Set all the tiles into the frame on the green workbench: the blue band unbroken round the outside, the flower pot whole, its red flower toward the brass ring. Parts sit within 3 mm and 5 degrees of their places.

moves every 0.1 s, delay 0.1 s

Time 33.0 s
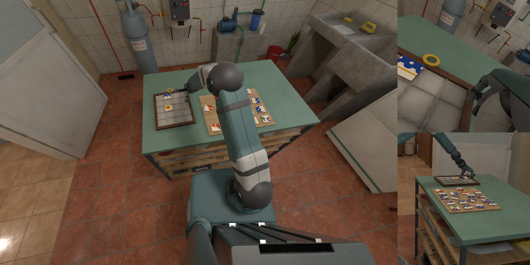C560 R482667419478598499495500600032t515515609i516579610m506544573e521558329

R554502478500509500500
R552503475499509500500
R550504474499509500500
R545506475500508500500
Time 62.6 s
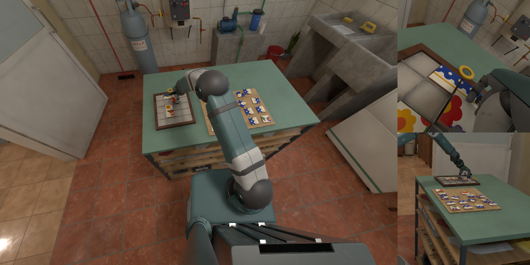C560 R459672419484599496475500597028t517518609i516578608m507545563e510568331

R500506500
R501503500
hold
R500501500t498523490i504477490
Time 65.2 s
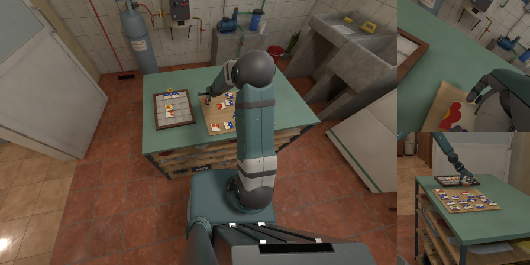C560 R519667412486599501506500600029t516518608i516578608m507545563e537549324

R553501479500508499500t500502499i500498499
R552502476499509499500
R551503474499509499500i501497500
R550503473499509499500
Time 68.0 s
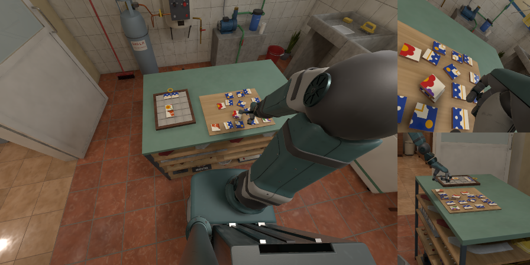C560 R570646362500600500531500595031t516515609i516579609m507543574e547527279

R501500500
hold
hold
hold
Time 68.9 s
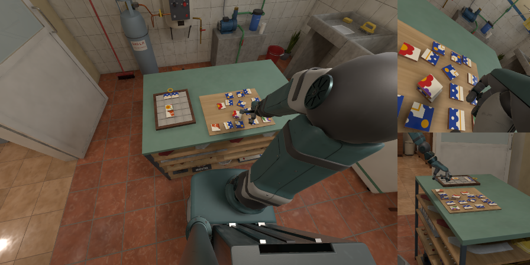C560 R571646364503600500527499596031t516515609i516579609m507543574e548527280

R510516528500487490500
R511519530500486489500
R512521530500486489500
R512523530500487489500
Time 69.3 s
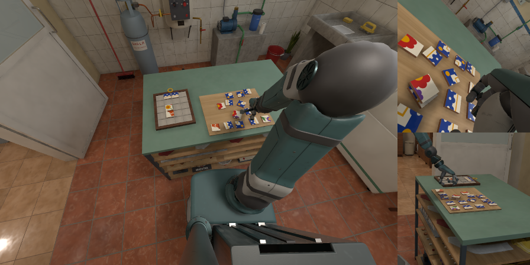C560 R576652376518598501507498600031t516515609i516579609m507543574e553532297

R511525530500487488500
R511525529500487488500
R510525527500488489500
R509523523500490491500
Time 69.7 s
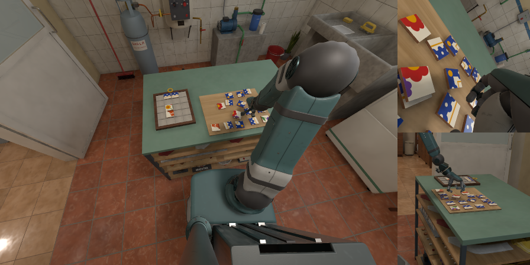C560 R582663388534594505488499599031t516515609i516579609m507543574e557541312

R507520518501492493500
R504514511501495495500
R502510505
R501505502500499499500
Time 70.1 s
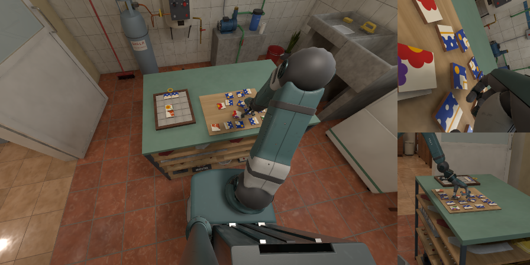C560 R585670395541591509479500598032t516515609i516579609m507543574e559546319

hold
hold
R499504500
R499509501
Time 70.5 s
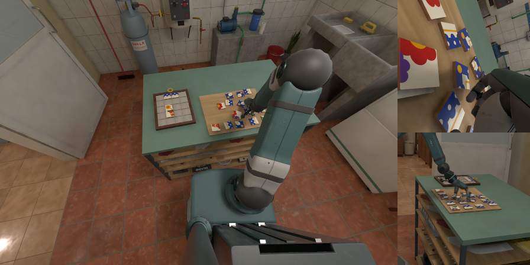C560 R585671396542590509478500598032t516515609i516579609m507543574e559547320

R499511501
R499508500
R499505500
hold
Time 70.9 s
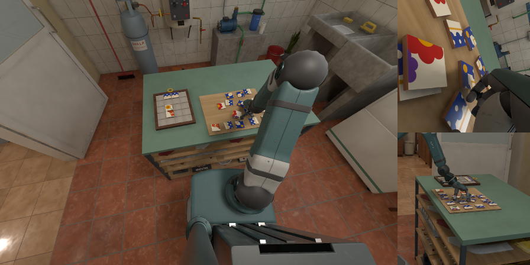C560 R585675396542590509478500598032t516515609i516579609m507543574e560549322

R501501500500503503500
R501500500499507507500
R501500500498510510500
R501500501499512511500
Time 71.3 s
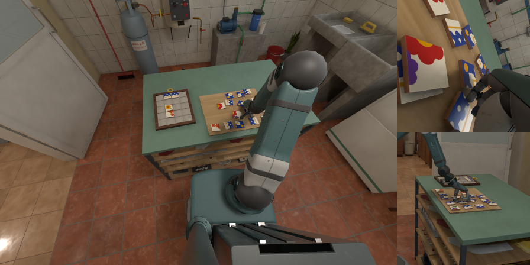C560 R584675396536593506484500599032t516514609i516579609m507543574e560549322

R502500501500514511500
R502500500500514512500
R502500500500515511500
R501500500501515511500
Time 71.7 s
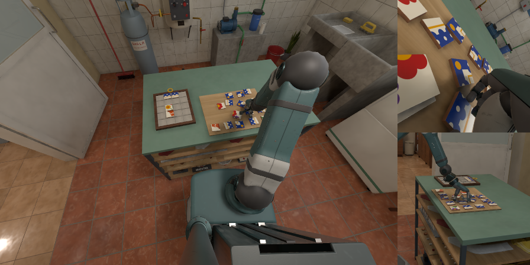C560 R584676396521598499504500600032t516514609i516580609m507543574e561549322

R501500500501515511500
R501500500502515511500
R502500500503515510500
R502500500503515510500
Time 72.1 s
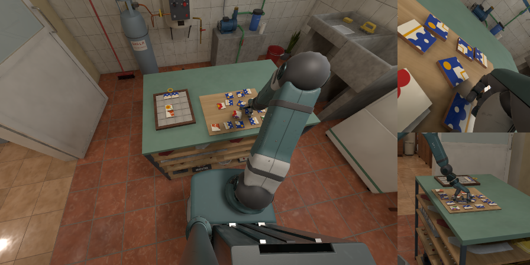C560 R584676396505600499526500597032t516514609i516580609m507543574e562550322

R501500500504515510500t500506499i501494499m500500498
R501500499504515509500t501512498i502488497m500500497
R501500499505514509500t501516497i502485496m500500497
R501500499505514509500t501512498i501488497m500500497
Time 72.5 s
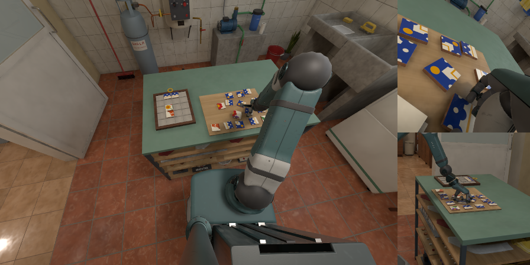C560 R584676396491600505546500589029t516516608i516578609m507543572e563550321

R501501499506515509500t501512497i502487496m500500497
R502501499507515509500t501513497m500500497
R501501499507514509500m500500497
R501501499508514509500m500500497
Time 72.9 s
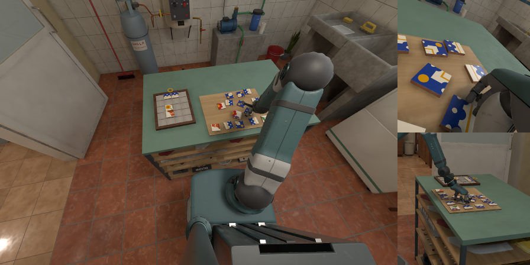C560 R584675396480597517563500577028t516517609i516578609m507543569e564550321

R501501498508513509500
R500501498508512508500m500500497
R500501499508510507500
R500501499506507505500t500510498i501490497
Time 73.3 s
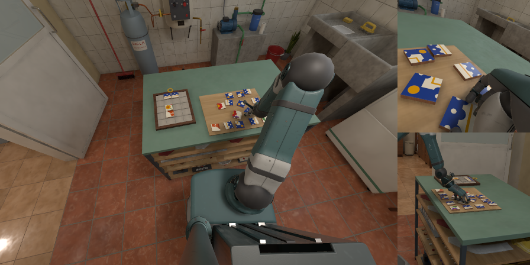C560 R584675396473591532576500564028t516517609i516578609m507543565e564550322

R500500500501500500500t500503499i500496499m500500501
R499498501495493496500t500500501i500500501m500500502
R499497502492490493500
R498496502493490494500
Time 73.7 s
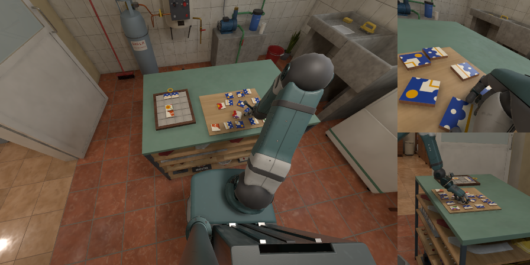C560 R584675396473591532577500564028t516517609i516578609m507543565e564550321

R499497502496493496500
R500499501498497498500t500499500i500501500m500500503
R500502500t500498499m500500505
R500503500m500500505
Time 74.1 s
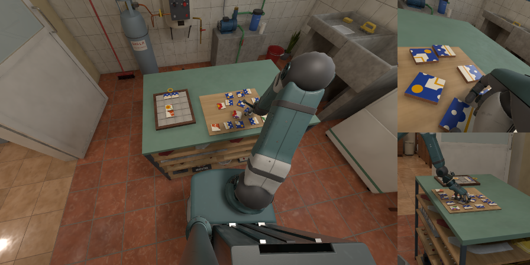C560 R584674396476594523570500572028t516517609i516578610m507543567e563549321

R499503500t499498500i499501500m500500504
R500502500m500500503
hold
Rt501504498i500501500m500500502
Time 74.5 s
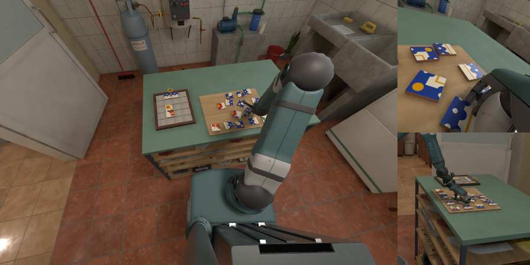C560 R584675396476594523570500572031t515515609i515579610m507543573e564550321

Rt501504497
hold
Rt500501500i501496499
Rt500502501i501494499m500500498
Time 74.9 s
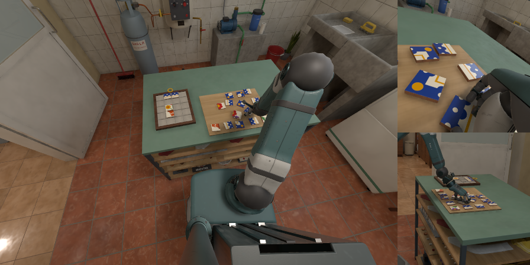C560 R584675396476594523570500572029t516518607i515580610m507543574e564550321

Rt500504499i501493496m500500497
Rt500505499
Rt500506498m500500498
Rt501508498i501493498m500501498
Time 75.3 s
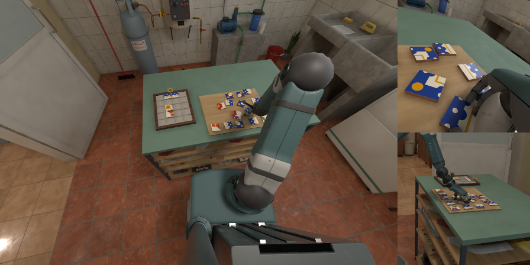C560 R584675396476594523570500572028t516517607i516578608m507543572e564550321

hold
Rt500509497i501492498m500500498
R500499500
Rt500509497i501490497
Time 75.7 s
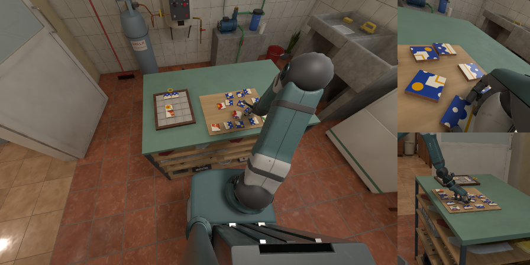C560 R584675396476594523570500572028t517518607i516579608m507544569e564550321

R500498500
R500497500t500510497i502488497m500500499
R499496500
R497492501t500511497i502487497
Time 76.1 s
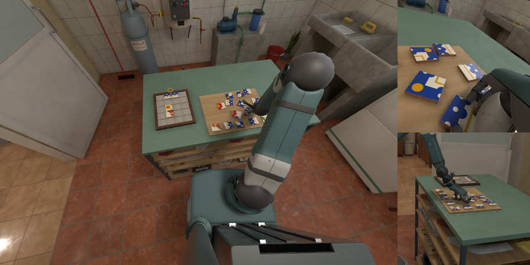C560 R584674396476594523570500572028t517518607i516579608m507543569e563549321

R493488504500498500500
R481488511500495500500t500512496i502485496m500501499
R468491519500492500500
R457494523500490500500t500513496i502484495
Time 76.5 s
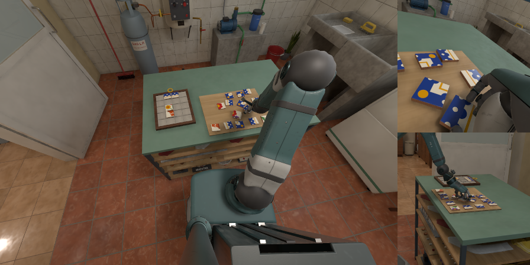C560 R578670399475594522566500575028t517518607i516579608m507544568e559547320

R452495524500490500500
R449496522500489500500t500515495i502483494m500500499
R447497521500489500500
R445498519500489500500
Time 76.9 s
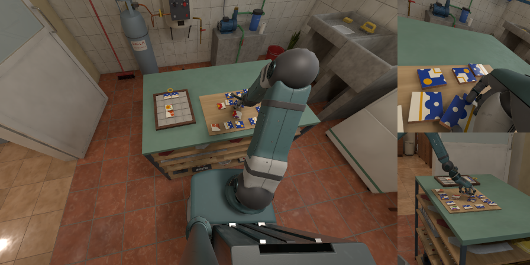C560 R559668408473595518554500584028t517519607i516579608m507544567e551548323

R445498516500490501500t500516494i503481493m500500499
R445498514501490501500
R444498512501489500500t500517494i503480493m500500499
R443499509500489500500
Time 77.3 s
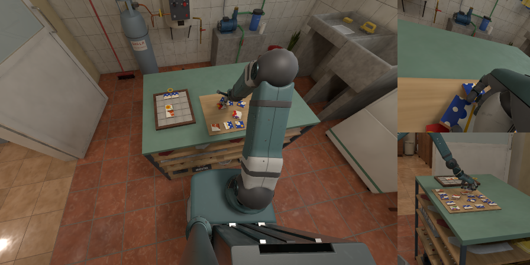C560 R540668414470594514543500590028t517519607i516579608m507544566e545550325

R443499507500490500500t500519493i504479493m500500499
R444500505500490500500
R443499503500490500500t500520492i504478492m500500499
R443499501500490500500
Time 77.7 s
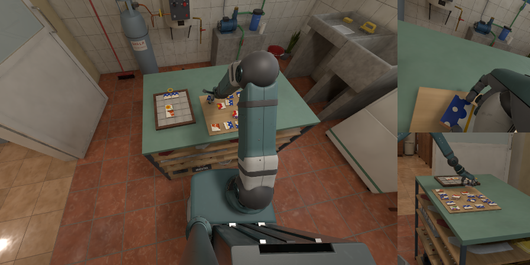C560 R514668417469595508526500596028t517519608i517579609m507544565e533553327

R443500498500490500500t500521492i502477491
R443500496501490501500
R443500495501490501500t501522491i504476490m500501499
R444500492500490500500
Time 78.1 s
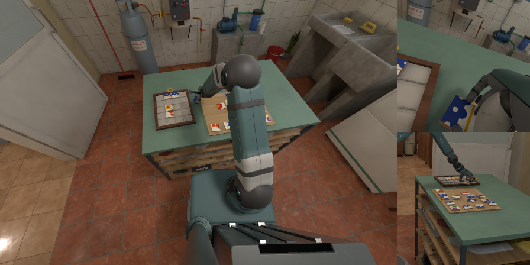C560 R491668416467594504512500599028t517519608i516579609m507544564e523555327

R444500490500490500500
R444500488500491501500
R445501486500491501500
R446501485500490500500
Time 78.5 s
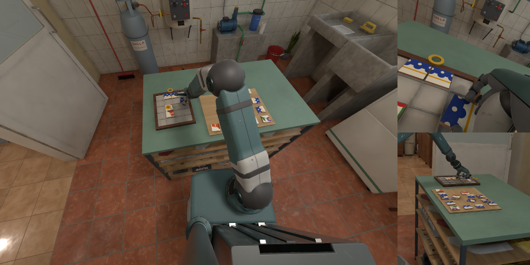C560 R468668412467594500498500600028t517519608i518579609m507545563e514558326

R447502483500490500500
R448502481500491500500
R451502480500492501500
R459502482500493501500
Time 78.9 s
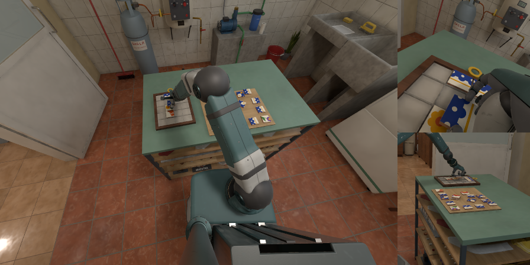C560 R447669405468595495485500599028t517519608i518579609m507545563e505561324

R468503485500494500500
R478502489500496500500
R486503493500498500500
R494502497
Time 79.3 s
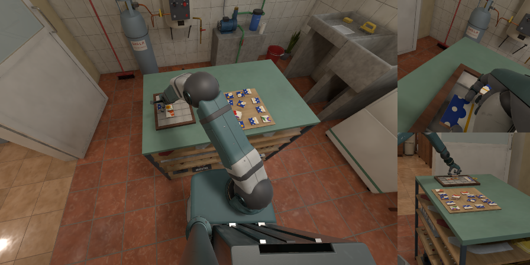C560 R436670399468595493478500597028t517519608i518579609m507545563e501563322

hold
R500499499
R499499499500500500500
R500499500
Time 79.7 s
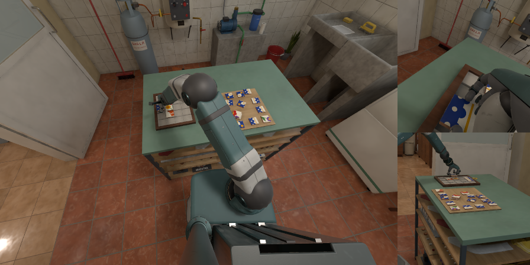C560 R434670399468594492477500597028t517519608i518579609m507545563e500564322

R503497500
R507495500500501500500
R514492499500502500500
R521490498500503500500
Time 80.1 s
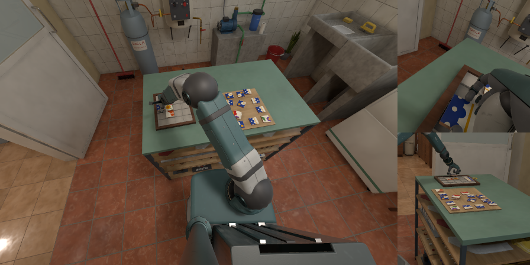C560 R436669399468594493478500598028t517519608i518579609m507545563e502561322

R523489498500503500500t502522490i502475489m500500499
R522492498500503500500
R516496498t502521491i502476491
R510499499500501500500t500519492i502478492
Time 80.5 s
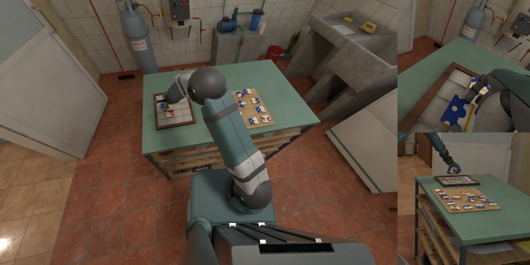C560 R444665398468594494482500598028t519520608i517579609m507545563e506556320

R505500500t499517493i502480493
Rt499516493
Ri503481493
Rt499515494i503482494
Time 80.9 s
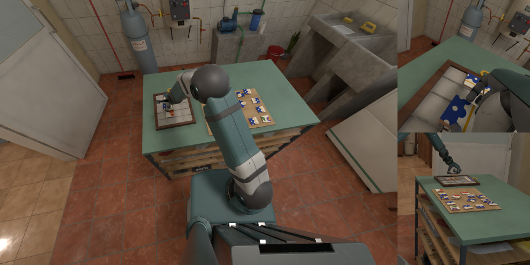C560 R446665398468594494483500598028t519520607i516579609m507545563e507556320

hold
R497500500500499499500
R492501500500498499500t498514494i502482494
R485504501500496498500
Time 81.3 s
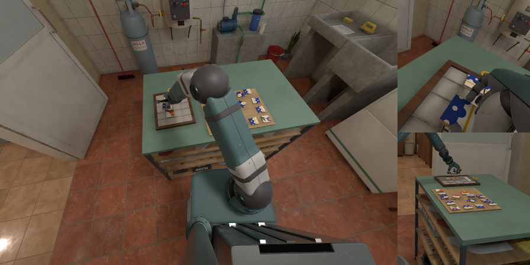C560 R445665398468595494481500598028t519520607i516580609m507545563e506556320

R480507501501494497500
R478508501501493497500
R480509500501494498500
R485507501501496499500
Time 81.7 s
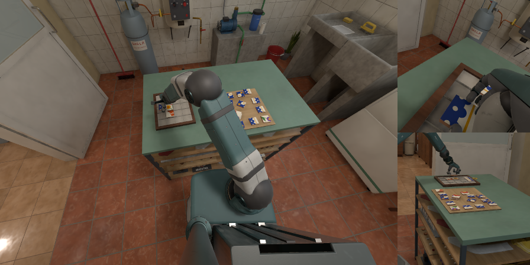C560 R437669398473596492473500596028t519520607i515580609m507545563e502562322

R492506501500498499500
R497503500
R499501499
hold
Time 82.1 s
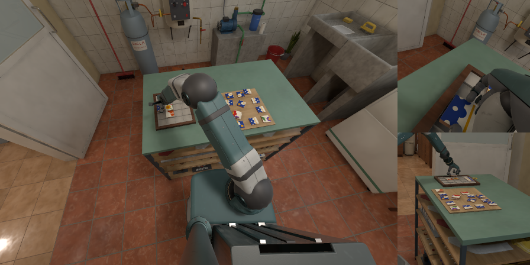C560 R434670398474596492471500596028t519520607i515580609m507545563e500564322

hold
R499501500500500501500
R499502499500501501500
R499506499
R500508500t497514494
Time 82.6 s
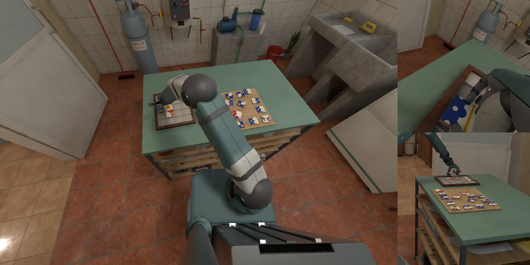C560 R434671398473596492472500596028t519520607i515580609m507545563e500564322

R500508500
R500506500t498511496i502486496
Rt501504499i501495499
Rt499499499i500498500m500498512
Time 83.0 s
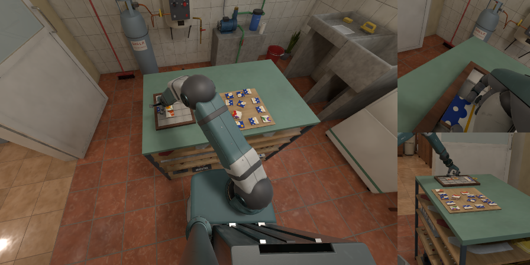C560 R434674398473596492472500596028t517520607i515580610m507545563e499566323

Rt499504499i501494499m500498510
R500500499500500500500t499508498i501490498m500499504
Rt500510497i502488497m500500497
hold
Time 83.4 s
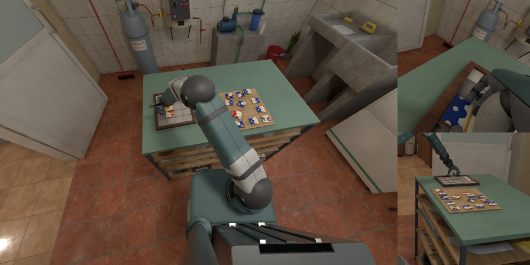C560 R434674398473596492472500596027t517519607i515580610m507543571e499566323

Rt500508498i501491498
Rt500503500i500497500m500500501
R500499500t500499501i500501502m500500502
R500498500t500498501i500502503
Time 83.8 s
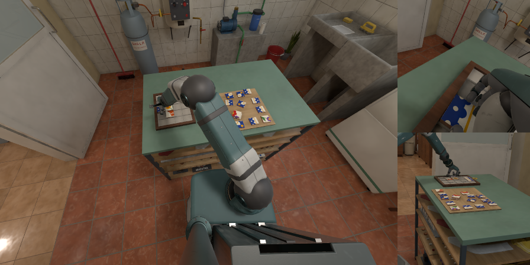C560 R434674398473596492472500596027t517520607i515580610m507543569e499566323

R501496500t500498500
R504492502500501500500
R510489506500502500500t499497502i500499498m500500501
R522489512500504500500t499497502i500498497m500500503
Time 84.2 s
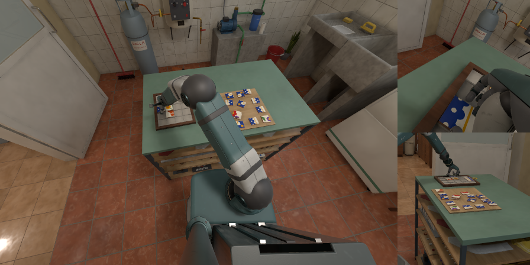C560 R435672398473596492472500596030t517518607i515582613m507543570e501564323

R534490518500506499500t499497501
R543492522500507499500m500501503
R548494523500508499500
R551496523501508499500
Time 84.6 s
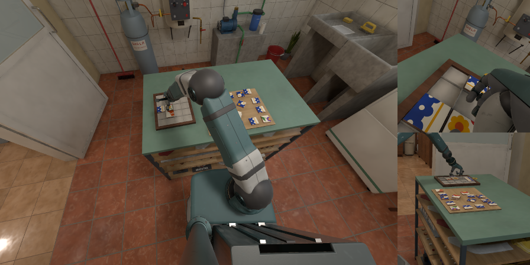C560 R449668406473596495481500598032t516515609i515580610m507543574e508560325

R553497521501508499500
R554498519500509499500
R554498518500509499500
R554499516500508499500
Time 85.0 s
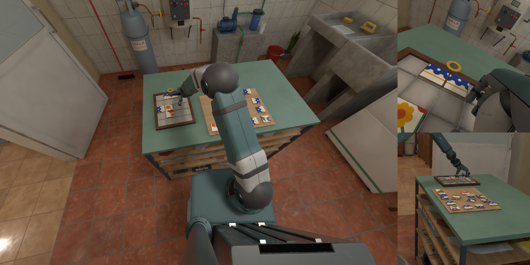C560 R470667415473596498493500600032t516514609i515580610m507544574e517558327

R555499514500508499500
R556499511500509499500
R557499510500509499500
R557500508500509499500
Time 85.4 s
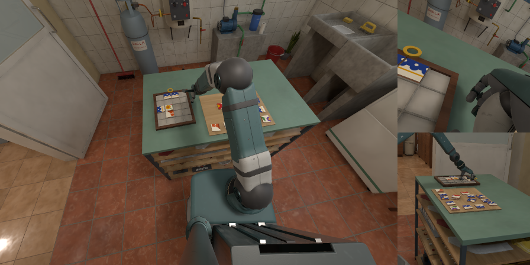C560 R492666420474597502505500600032t516514609i515580610m507544574e526556329

R556500506500508499500
R557500503500508499500
R557501501499509499500
R557501500499509499500
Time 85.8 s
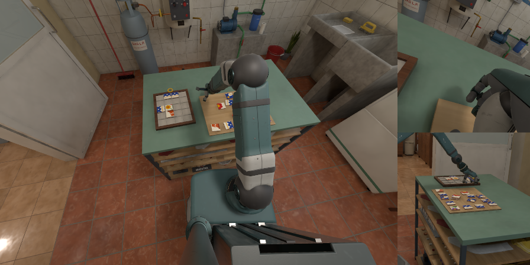C560 R515666422476597505518500598032t516514609i515580610m507544574e536554329

R557501498500509499500
R557502495500509499500
R557502493500509499500
R557502491499509499500
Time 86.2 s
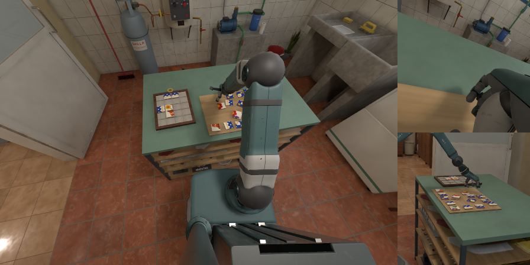C560 R538667421478597507531500595032t516514609i515580610m507544574e545553328

R556503490499509499500
R554504488500509499500
R550505486500508499500
R543505487500507499500
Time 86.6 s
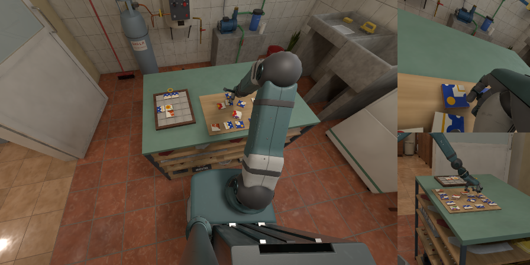C560 R560669417480597510543500590032t516514609i515580610m507544574e553552326

R535505489499505499500
R524505492499504499500
R514505495
R506503498
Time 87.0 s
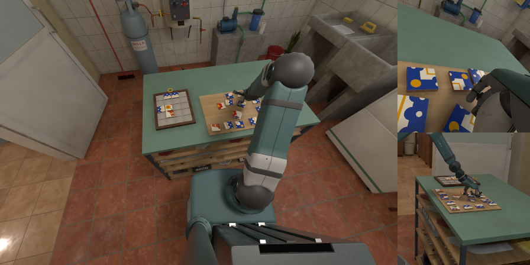C560 R572670413481598510549500587032t516514609i515580610m507544574e557552326

hold
R501500500
hold
R501501500
R501505499
